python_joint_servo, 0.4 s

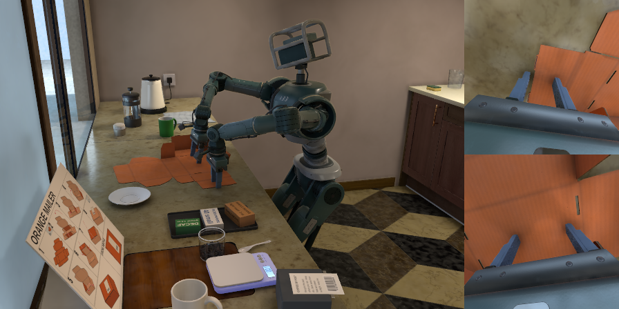R joints 103 22 -112 97 90 -68 65, 487 -59 16, 18 3 -98, 16 -99 0, 90. L joints 112 51 -123 107 -78 67 -121, 444 233 16, 2 -9 -100, 17 -98 9, 45. Torso joints 374. Base. Camera 704 1746 692, -20 -92 -34, -98 21 0
right.servo_j([1.794, 0.388, -1.946, 1.692, 1.576, -1.181, 1.132])
right.gripper.move(0.090)
left.servo_j([1.946, 0.893, -2.145, 1.868, -1.369, 1.168, -2.105])
left.gripper.move(0.045)
torso.move(0.374)
base.move(0.000, 0.000, 0.000)

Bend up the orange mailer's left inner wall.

right.servo_j([1.762, 0.373, -1.963, 1.672, 1.568, -1.161, 1.133])
left.servo_j([1.939, 0.884, -2.146, 1.855, -1.372, 1.159, -2.111])
torso.move(0.373)
